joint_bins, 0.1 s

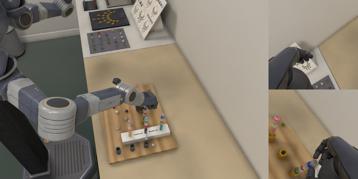R joints 48 98 -119 87 89 -24 19, 574 -212 148, 1 3 -100, 91 41 2, 11, tips 18 28 107, 18 65 108, 7 43 74, -10 40 66, -22 39 59. L joints 47 77 -28 93 52 -115 13, 505 339 417, 0 0 -100, -100 0 0, 96, tips 15 12 123, 21 -106 124, 4 -106 125, -13 -107 122, -28 -104 102. Torso joints 626. Base. Camera 390 -814 974, 15 65 -74, 97 -23 -1

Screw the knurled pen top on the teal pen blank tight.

133 114 146 120 141 111 86 29 128 128 128 128 128 128 128 128 128 128 128 128 128 128 128 128 128 128 128 128 128 128 255 128 128 128 128 128 128 128 128 128 128 128 128 128 128 128 127 128 128 128
